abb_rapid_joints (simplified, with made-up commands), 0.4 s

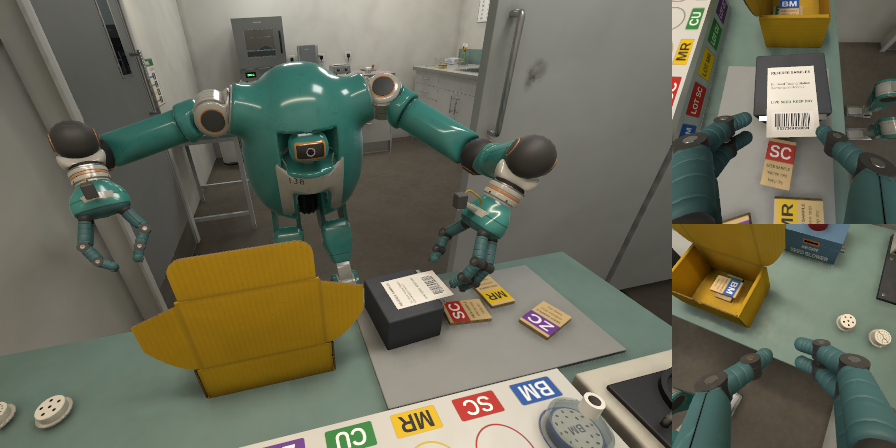R joints 11 76 27 121 82 -75 94, 464 -392 177, 52 23 -82, 42 -91 1, 23, tips 0 -21 145, 12 19 147, -12 19 147. L joints 67 50 -19 81 86 -91 31, 589 189 125, 8 -57 -82, -100 -2 -8, 70, tips 0 44 146, 12 -43 147, -12 -43 146. Torso joints 417. Base. Camera 1003 -90 504, -85 15 -51, 21 98 -5
T_ROB_R: MoveAbsJ [11.1,76.1,26.5,121.4,81.7,-75.1,93.8], v10, fine, tool0;
T_ROB_R: g_MoveTo 23.3;
T_ROB_R: Set_thumb [0.0,-21.0,145.2];
T_ROB_R: Set_index [11.5,19.4,146.6];
T_ROB_R: Set_middle [-11.5,19.4,146.6];
T_ROB_L: MoveAbsJ [67.2,49.5,-18.6,81.2,86.1,-90.8,30.8], v10, fine, tool0;
T_ROB_L: g_MoveTo 70.3;
T_ROB_L: Set_thumb [0.0,44.3,145.5];
T_ROB_L: Set_index [11.5,-43.0,146.7];
T_ROB_L: Set_middle [-11.5,-43.2,146.5];
Set_torso [416.6];
Set_base [0.0,0.0,0.0];

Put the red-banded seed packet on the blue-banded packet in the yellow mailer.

T_ROB_R: g_MoveTo 23.9;
T_ROB_R: Set_thumb [0.0,-21.3,145.3];
T_ROB_R: Set_index [11.5,19.8,146.7];
T_ROB_R: Set_middle [-11.5,19.8,146.7];
T_ROB_L: MoveAbsJ [72.7,49.6,-20.3,62.1,89.6,-98.6,3.3], v200, fine, tool0;
T_ROB_L: g_MoveTo 70.7;
T_ROB_L: Set_thumb [0.0,44.4,145.5];
T_ROB_L: Set_index [11.5,-43.2,146.7];
T_ROB_L: Set_middle [-11.5,-42.9,146.5];
Set_base [-0.3,0.0,0.0];
